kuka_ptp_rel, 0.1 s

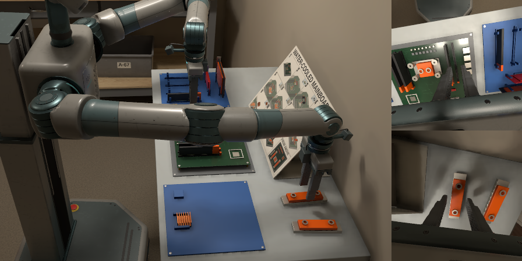R joints 101 18 -120 42 -63 81 10, 813 -267 900, 0 0 -100, 15 -99 0, 50. L joints 103 33 -90 126 103 -89 -81, 460 104 964, 0 0 -100, -10 99 0, 23. Torso joints 619. Base. Camera 444 -1229 1863, 2 79 -61, 100 0 4

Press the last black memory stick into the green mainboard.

L: PTP_REL {A1 -0.56, A2 3.77, A3 0.01, A4 2.10, A5 -0.55, A6 -0.38, A7 -1.63}
